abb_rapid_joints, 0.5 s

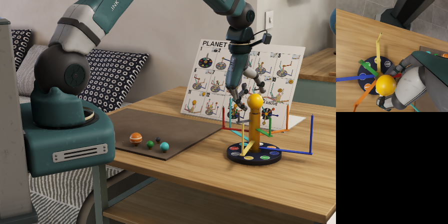R joints -14 37 89 54 -163, 621 120 997, 60 -3 -80, -80 4 -60, 37, tips 15 11 124, 15 83 126, 6 44 74. Torso joints 677. Base. Camera -169 -1032 1372, 40 87 -29, 91 -42 -3
MoveAbsJ [-14.5,37.1,88.6,54.0,-162.6], vmax, fine, tool0;
g_MoveTo 37.1;
Set_thumb [15.2,11.1,124.2];
Set_index [14.8,82.5,125.7];
Set_middle [6.3,43.8,74.0];
Set_torso [676.9];
Set_base [0.0,0.0,0.0];

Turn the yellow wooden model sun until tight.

MoveAbsJ [-14.1,37.0,89.3,53.6,-167.9], vmax, fine, tool0;
g_MoveTo 30.9;
Set_thumb [15.2,16.1,124.2];
Set_index [14.8,78.5,125.7];
Set_middle [6.3,43.8,74.2];
